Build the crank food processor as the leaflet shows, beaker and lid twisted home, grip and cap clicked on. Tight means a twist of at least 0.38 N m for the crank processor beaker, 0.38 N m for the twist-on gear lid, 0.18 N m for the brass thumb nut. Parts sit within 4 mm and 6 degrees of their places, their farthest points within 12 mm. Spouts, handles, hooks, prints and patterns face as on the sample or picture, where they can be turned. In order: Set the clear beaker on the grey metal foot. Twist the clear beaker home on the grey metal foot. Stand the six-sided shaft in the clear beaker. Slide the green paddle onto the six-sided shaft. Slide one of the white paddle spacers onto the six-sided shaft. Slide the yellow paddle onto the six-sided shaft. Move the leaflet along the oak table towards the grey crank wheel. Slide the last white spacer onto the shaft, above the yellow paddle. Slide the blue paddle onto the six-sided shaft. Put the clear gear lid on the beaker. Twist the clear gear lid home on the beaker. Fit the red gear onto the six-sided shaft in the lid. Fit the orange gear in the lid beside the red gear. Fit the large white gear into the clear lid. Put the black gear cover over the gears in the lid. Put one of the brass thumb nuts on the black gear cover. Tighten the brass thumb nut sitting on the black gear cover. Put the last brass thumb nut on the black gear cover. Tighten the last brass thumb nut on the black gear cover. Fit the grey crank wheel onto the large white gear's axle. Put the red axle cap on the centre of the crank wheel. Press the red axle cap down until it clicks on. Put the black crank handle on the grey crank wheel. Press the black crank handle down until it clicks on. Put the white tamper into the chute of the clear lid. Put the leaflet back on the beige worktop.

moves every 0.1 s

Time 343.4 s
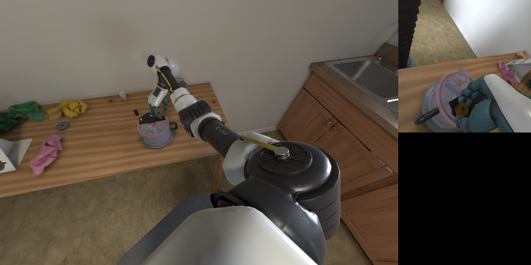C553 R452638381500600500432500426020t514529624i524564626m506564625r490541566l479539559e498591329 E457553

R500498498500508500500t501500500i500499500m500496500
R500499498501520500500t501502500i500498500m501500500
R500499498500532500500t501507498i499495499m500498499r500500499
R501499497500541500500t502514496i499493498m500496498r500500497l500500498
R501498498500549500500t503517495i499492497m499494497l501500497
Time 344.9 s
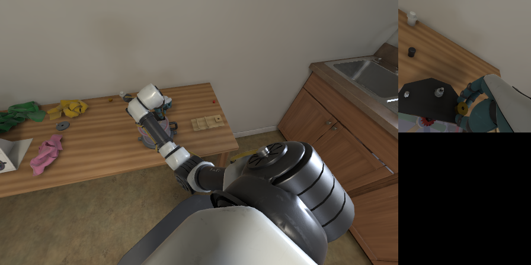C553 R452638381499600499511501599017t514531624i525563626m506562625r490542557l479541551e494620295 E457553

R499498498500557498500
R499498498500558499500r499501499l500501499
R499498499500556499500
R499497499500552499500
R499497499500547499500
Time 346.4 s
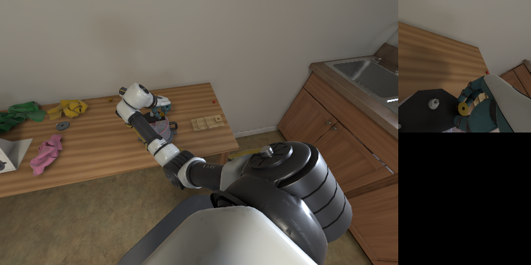C553 R452638381500600500534500594026t514526625i524567626m506567625r489543556l478542550e486614297 E457553

R501498499501442500500i500503500
R501498499500442500500i500501500r500498503l500499501
R500498499500443500500i500500499r500498506l501498505
R500498498500442500500t500501499r500499505l500499504
R500498498500441500500t501501500r500500503l501499506
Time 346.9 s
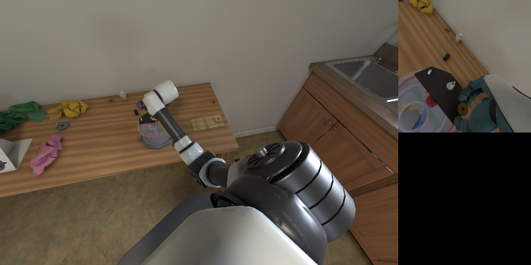C553 R452638381500600500437500578027t515526624i524568625m506567625r490541561l478540555e505622300 E457553

R500499498500442500500m501501500r500500502
R500498499499442500500r500500502l501499504
R500498499499442500500r500500502l500500502
R500497499499442500500r500500502
R500498498499443501500r500500502
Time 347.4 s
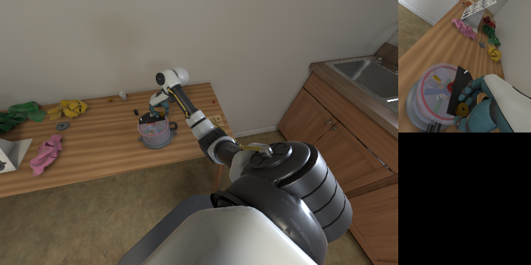C553 R452638381501600501401501487027t515526625i524568625m507568625r490541564l478539559e513612318 E457553

R500497498499449501500
R501497499499456500500
R500498498500462500500
R500498498500469500500
R501497498500481500500
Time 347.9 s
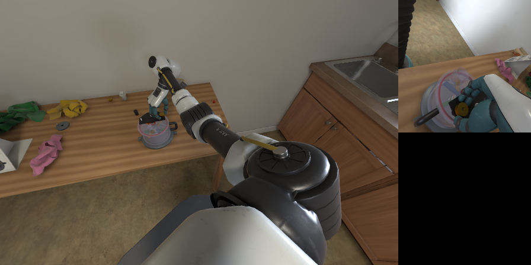C553 R452638381500600500432499427027t515526625i524568625m507568625r490541565l478539559e499592329 E457553

hold
R501498497
hold
R500498498
hold
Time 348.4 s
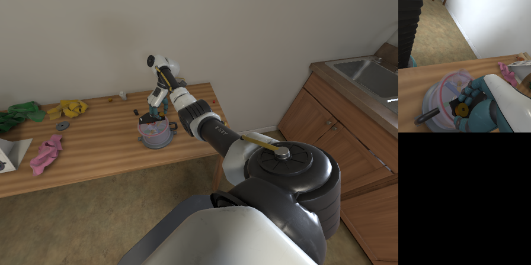C553 R452638381500600500434500425027t515526625i524568625m507568625r490541565l478539559e497590329 E457553

Rt500503499i499498500m500498500
R500499498500501500500t500506499i499496500m500496500
R500499498500503500500t500505500i500496500m500496500
R500498498500504500500t500499500i500496500m500495500
R500498497501506500500i500496500m500495500
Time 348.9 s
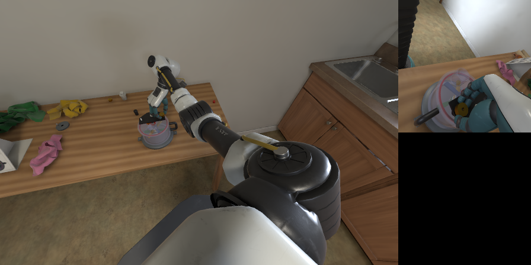C553 R452638381500600500431500428021t515527625i524564625m507563625r490541565l478539559e498591329 E457553

R500499498501516500500t500502500i499500500m499500500
R501499499500528500500t501509498i500499499m500499499
R501498498500536500500t501515496i500497498m500497498r500500497l501500497
R501498498500544500500t502516495i499494498m500494497
R500498497500551500500t503514496r500500497
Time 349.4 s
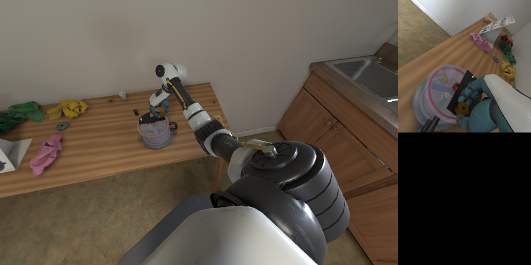C553 R452638381501600500402501479018t513531624i524564625m506563625r490541563l479539557e510606322 E457553

R499498497500556501500t504513497r500500497l501501498
R499498497501557501500l501501498
R499498497501558500500r500500497l500500498
R498498498500557500500r500501497l500500498
R498498498500557500500
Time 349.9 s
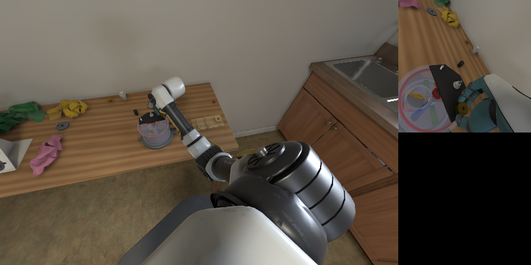C553 R452638381500600499429500571018t514531624i523564625m506563625r490541559l479540554e511621305 E457553

R499498498500558500500r500501497l500501498
R499498498500558499500
R499498499500558498500
R498498499501557498500t504512496i499493498r500501499l500501499
R499497499501557499500
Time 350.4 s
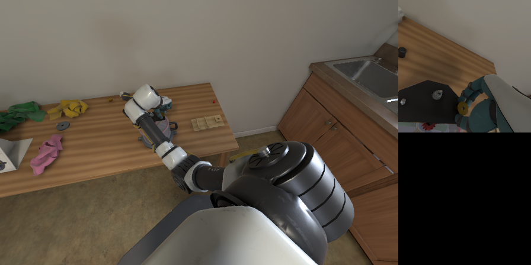C553 R452639381499600500523500597018t515531624i523564625m506563625r490542556l478541552e492619295 E457553

R499497499500557499500
R499497499500558499500
R499497499500554499500
R499497499500549499500
R500497499500540499500
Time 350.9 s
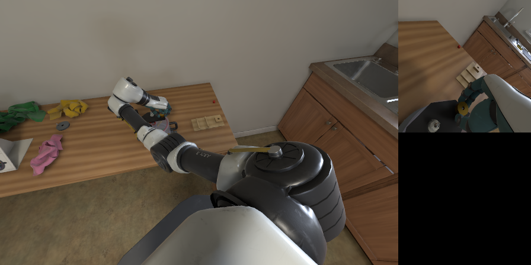C553 R452639381499600500592501540018t515530624i523564625m506562624r490542556l478542551e478602305 E457553

R500497499500523499500
hold
hold
R500497499499482500500t502511497i500495498m500495498
R500497499499464499500t501505499i500498499m500498499
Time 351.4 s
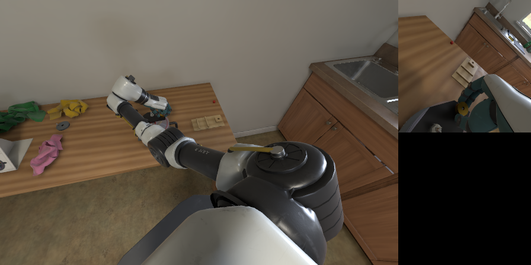C553 R453639381499600500591501542018t515530624i524564625m506562624r490542556l478542551e477598308 E457553

R500497499500451499500t500499500i500501500m500501500
R499497499500445499500t500497500i500503500m500503500
R500497499501443500500
R500498498501442500500
R500498498501442500500i500499500
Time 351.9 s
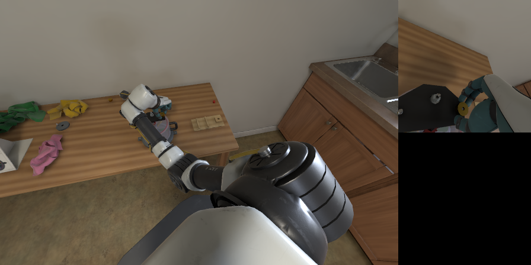C553 R452639381500600500516500599024t515527624i524567625m506565624r490542556l478542551e490617295 E457553

R500498498500442500500
R500498499500442500500i500499500m500501500r500500501l500500501
R500498499500442500500
R500498498500442500500r500499502
R500498498500441500500i500501500l500499501
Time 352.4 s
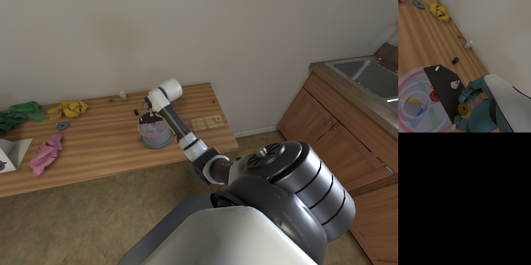C553 R452639381501600501424500565024t515527624i524566625m506566624r490542558l478542552e508622303 E457553

R500498498499441500500r500498503l501498503
R500498499499442500500r500500502
R500497499499443500500i500501501m500501501r500500502l501499503
R500497499499444500500r500500502l501499503
R500497498499448500500t500499500
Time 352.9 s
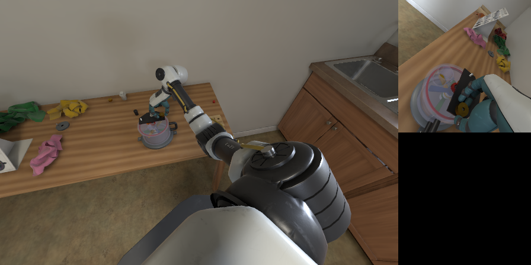C553 R452639381501600501405501470025t515527624i524567626m506567625r490541561l479539557e511609321 E457553

R500497499499456501500r500500502l500500502
R500498498499463500500r500500502l500500502
R500498498500467500500r500500502
R500497497500479500500r500500502
R500497497500492500500r500500502l500500501
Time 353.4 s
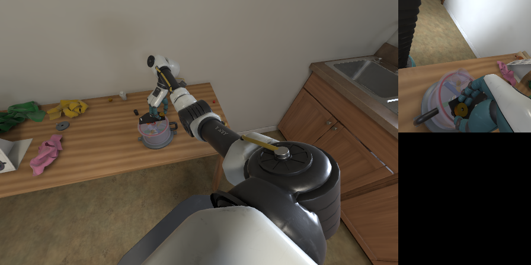C553 R452638381500600500434500425026t515526624i524567626m506567625r490541564l479539559e498590329 E457553

R501498498
hold
hold
R500498498501501500500t500504501i500494500m500495500
R500498498501503500500
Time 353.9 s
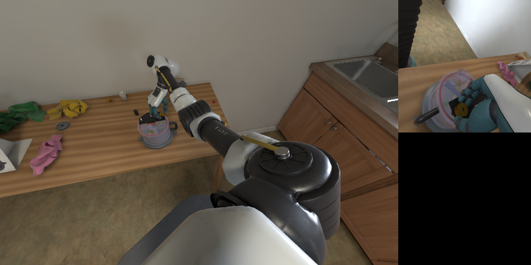C553 R452638381500600500433500426022t515527625i524564626m506565626r490541565l478539560e497590329 E457553

R501499498500505500500t500504500i500494500m500495500
R501499498500508500500t500500499i500499500m500495500
R501499499500519500500t500504499i500497499m500499499
R501499498500531500500t501510498i499494498m500497498r500500499l501500499
R501498498500539500500t502516496i499492497m500495497r500500497l501500497
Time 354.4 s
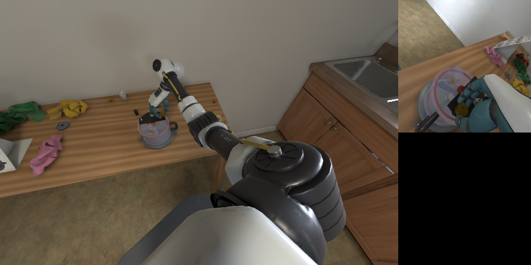C553 R452638381500600500412500452018t513529624i524562626m506563625r490541565l479539559e505600326 E457553

R501498498500546500500t503516496i498491497m499493497
R500498498500553500500t504515496r500500497l501500497
R500498498501557500500t505515496r500500497l501500497
R499498498501558501500
R499498498501558501500t505514496r500500497l500500498
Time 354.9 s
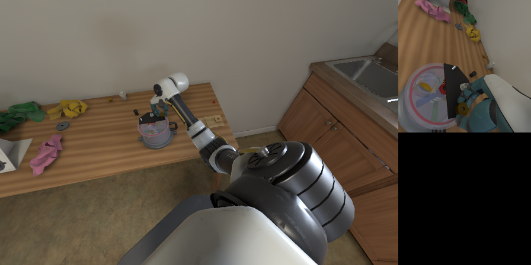C553 R452639381500600500410500543017t514530624i524562626m506562625r491540560l480539555e514618311 E457553

R499498498500557500500l500500498
R499498498500558500500r499501497
R499498498501558499500
R500498498501557499500l500501499
R499498498500557499500
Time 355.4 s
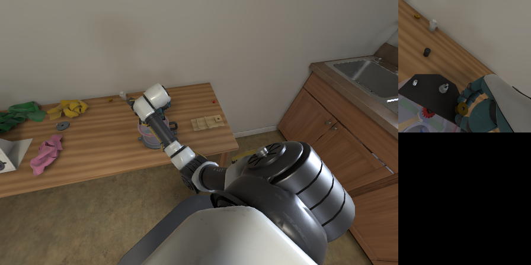C553 R452639381499600500489500599017t515530624i524563626m506562625r490541557l479540552e498622296 E457553

R499498498500557499500r500501499l500501499
R499498498500557499500
R499498498500557499500
R499497498500556499500i498490497r500501499l500501499
R499497499500553499500
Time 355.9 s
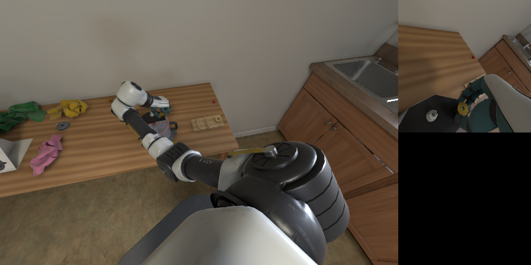C553 R452639381499600500577501563017t515530624i524563626m506562625r490542556l478541551e482609301 E457553

R499497499500548499500
R500497498500535499500
R500497498500517499500
R500497498500505500500
Rt503510498i499492498m501496499
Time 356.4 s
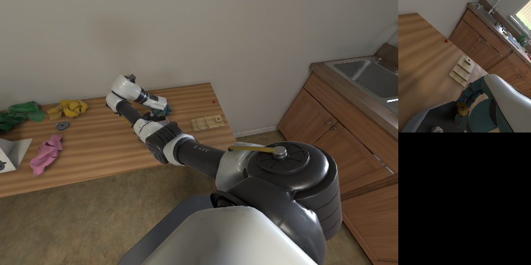C553 R453639381500600500596500527017t515530624i523563626m505561625r490543556l478541551e476595309 E457553

hold
hold
R500498499500497500500
R499498499500481500500t501505499i499496499m500498499
R499498499500464500500t500499500i500501500m500501500
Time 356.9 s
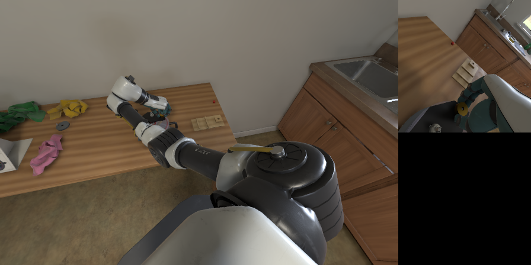C553 R452639381500600500590500543018t515529625i524563626m506562625r490543556l478541551e477598307 E457553

R500498499500453500500t500498500i500502500m500502500
R500498499500447500500t500495500i500504500m500504500
R500498498501443500500m500504500
R500498498501441500500t500498500
R501499498501442499500i500502500r500499502l500499501
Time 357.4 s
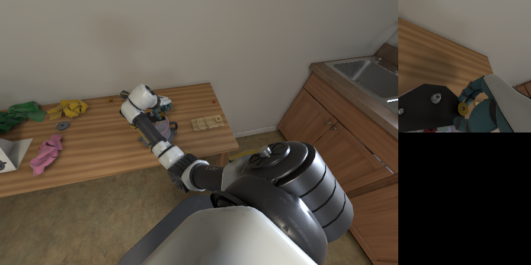C553 R452638381500600500516500599028t515525625i524568626m506567626r490543556l478541551e490617295 E457553

R501498499501442499500t500501500i500501500r500497503l501498505
R500499499500442500500i500500499r500498506l501498505
R500498499500441500500r500499504l501498504
R500498498500442500500l500500504
R500498498499442500500r500500502
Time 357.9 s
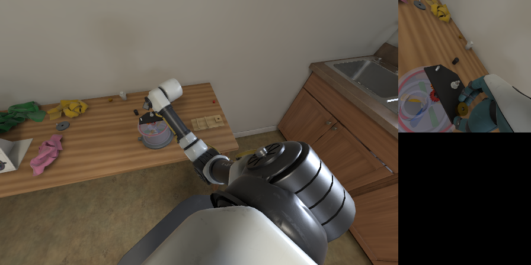C553 R452638381501600501424500565027t515526625i524568625m506567626r490540562l478539557e508622303 E457553

R500498498499442500500r500500502l500501503
R500499499499441500500r500500502
R500498499499443500500r500500502l501500501
R500498499499443500500r500500502
R500498498499448500500r500500502
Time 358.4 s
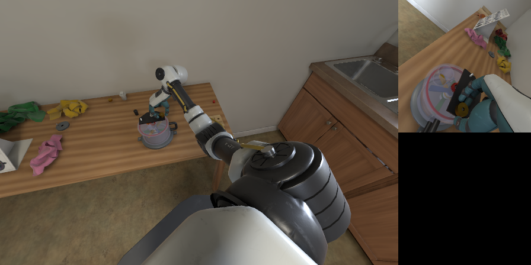C553 R452639381501600501405501469027t515526625i524568625m506567626r490540565l479539560e511608321 E457553

R501497498499456500500
R501497498499463500500
R500497498500467500500
R500497498500480500500
R500497498500491500500
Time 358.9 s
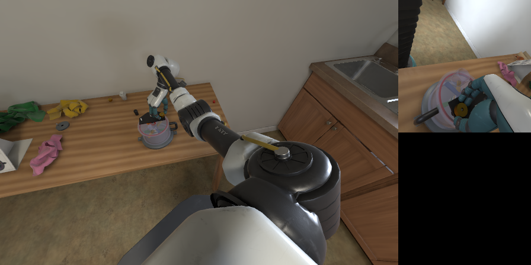C553 R452638381500600500434500425027t515526625i524568625m506567626r490540566l479539560e497590329 E457553

hold
R501498498
hold
hold
R500498498500503500500t500506499i500496500m500494499
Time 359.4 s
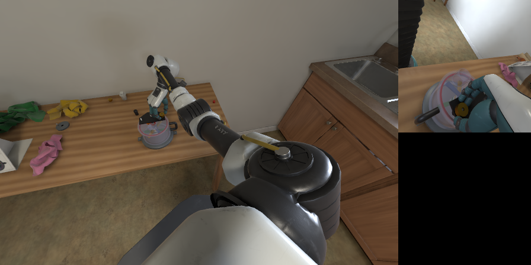C553 R452638381500600500434500424027t515526625i524568625m506567626r490540566l479539560e497589329 E457553

R500499498500504500500
R500499498500505500500t500506500i500496500m500495500
R500498498501508500500t500499500i500495500m500501500
R500499498501520500500m500501500
R501499498500531500500t500505499i500499500m500497499
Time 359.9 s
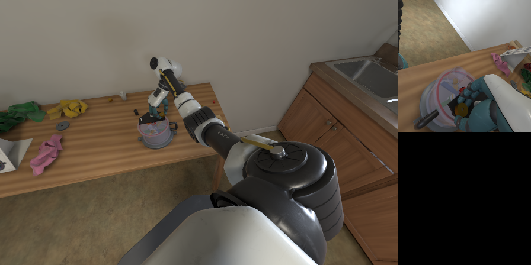C553 R452639381500600500420501441021t515527625i524563626m507564625r490540566l479539560e501596327 E457553

R501499498500539500500t501511498i499498499m500494499r500500498l500500498
R501498499500547500500t502516496i499496498m499493498r500500497
R500498498500553501500t503516496i499493498m499492497r500500497l501500497
R499498498500557501500m499492497r500500497
R499498497500557500500i498492498r500500497l501500497
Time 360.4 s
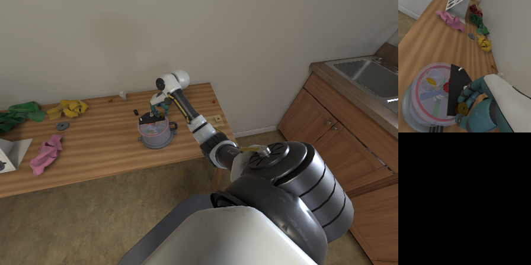C553 R452639381500600500403500525017t514531624i524563626m506563626r490540562l479539556e515615315 E457553

R499498498500557500500m500492497r500500497
R499498498501557500500r500500497l500500498
R499498498501558500500r500501497l500500498
R499498498500557499500
R499498499500558499500l500501498
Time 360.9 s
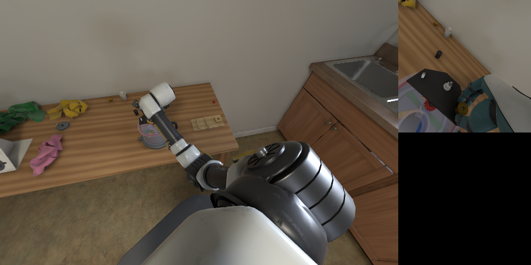C553 R452639381499600500469500595017t515531625i523564626m506562626r491541558l479539553e502622298 E457553

R499498499500557499500r499501498
R499498498500557499500
R499498499500557499500
R499498499500558499500r500502499l500501499
R499498499500556499500
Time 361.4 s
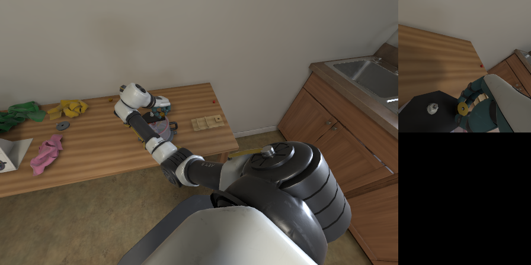C553 R452639381499600500564500577017t515530625i523563626m506562625r490542556l478541551e485613298 E457553

R500498498500553500500
R500498499500548500500
R500498499499536500500
R500497498499517500500
hold
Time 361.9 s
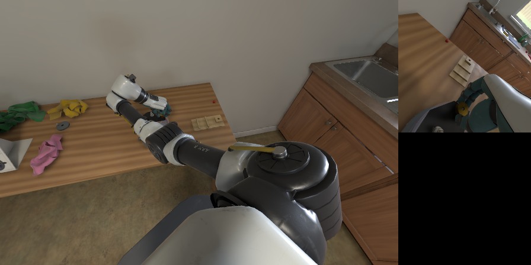C553 R452639381500600500596500528017t514530625i523563626m506562625r490543556l478541551e476595309 E457553

hold
R500498498500500500500t503511497i499495498m500495498
hold
R500498498500496500500t501508498i500496499m500496499
R500498499500480500500t500502500i500498500m500499500
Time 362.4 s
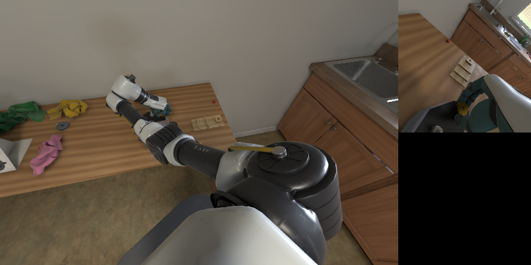C553 R452639381500600500595500532018t515530625i524564626m506562626r490543556l478541551e476596309 E457553

R500498499500463500500t499499500i500501500m500501500
R500498498500452500500t499497500i499503500m500503500
R500498498500447500500t500496500i500504500m500505500
R500499499501444499500i500503500
R500499499501442499500i500501500
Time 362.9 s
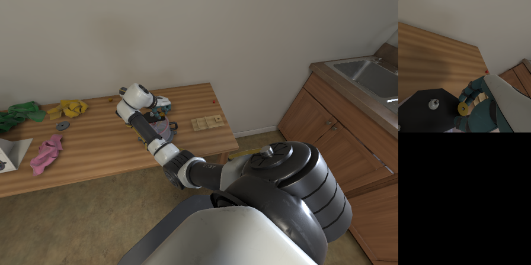C553 R452639381500600500535500594027t515525625i523568626m506568626r490543556l478541551e486614297 E457553

R501498498501441500500r500498504l500500503
R501497498500442500500r500499504l500499503
R500498499500443500500t500501499m500500499r500498507l501498506
R499499499500442500500
R500499499500442500500r500500504l500500503
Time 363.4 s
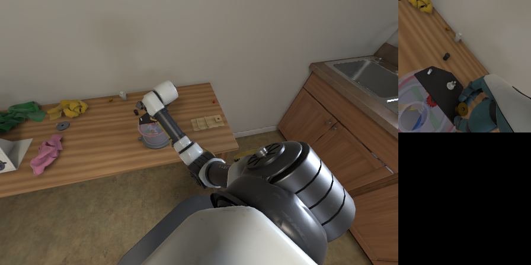C553 R452639381501600501438500578027t515526624i523568626m506568625r490540563l479539557e505622300 E457553

R500498498499442500500r500500502l500500502
R500497498499442500500r500500502
R500498498499442501500
R500498499499442501500r500500501l501500501
R500498499499442500500
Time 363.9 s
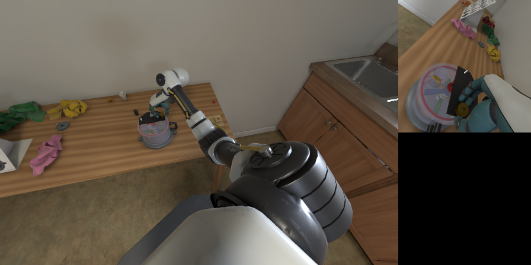C553 R452639381500600501401501487027t515526624i523568626m506568625r490541565l479539559e513612318 E457553

R500497498499456500500
R500496498499478501500
hold
hold
hold
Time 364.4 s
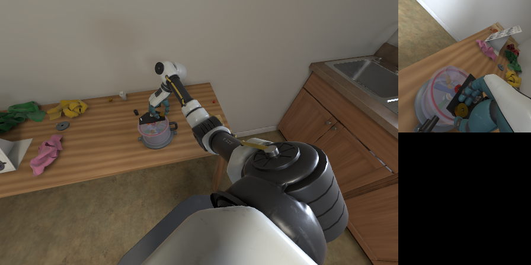C553 R452638381499600500409499459027t515526624i523568626m506568625r490541566l479539559e508604324 E457553

hold
hold
R500499499
R500500499
hold
hold
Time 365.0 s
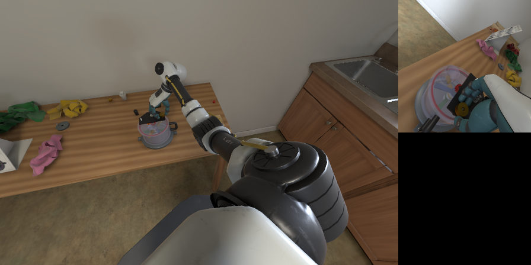C553 R452639381500600500409500459027t515526624i523568626m506568625r490541566l479539559e508604324 E457553

Ri501498499m500499500
R500498499500501499500t500504500i501494499m500496500
R500498498500503499500i500495500
R500498498501505500500t500504500i500496500m500496500
R500498498501509500500t500499500i500501500m500496500
R500498499500526500500m500495500
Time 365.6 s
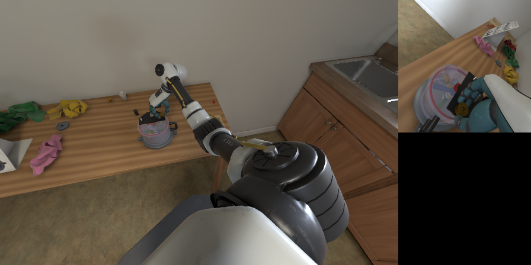C553 R452639381500600500407500464021t515528624i524563625m506564625r490541566l479539559e509606323 E457553

R500499499500544500500t501504499i499498499m500499499
R501499498500554500500t501511498i499495499m500498498r500500499l500500499
R500498497501556500500t502515496i499492498m500495497r500500497l500500497
R500498498501556500500i499492498m500493497
R499498499501557500500r500500497l501500497
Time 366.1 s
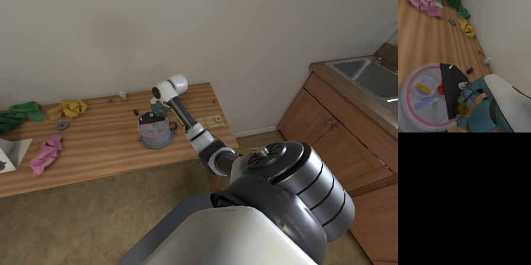C553 R452639381501600500414500552018t514531624i524563625m506563625r490541563l479539557e512620308 E457553

R499498499500557500500i498492498r500500497
R499498498500557500500l501501498
R499498499501557500500r500500497l500500498
R499498499501557499500
R500498498500557499500r500501497l500500498
